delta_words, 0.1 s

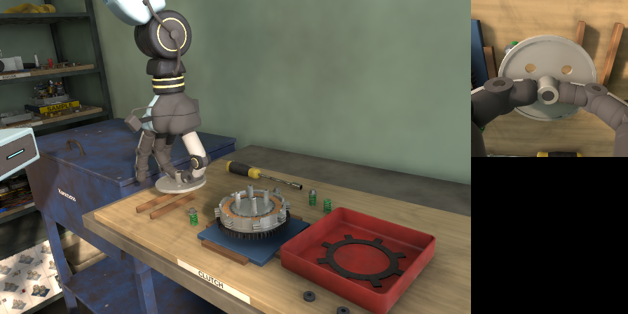R -133 272 686, -1 100 0, -75 -1 66, 16, tips 0 -22 157, 30 96 176, 0 17 160, -30 95 176. Camera 371, -2 32 95, 100 7 0

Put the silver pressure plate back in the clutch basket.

R right 43 up 17 near 28 tipaway 0 close 15t500507497i500499500m500489494r500500500
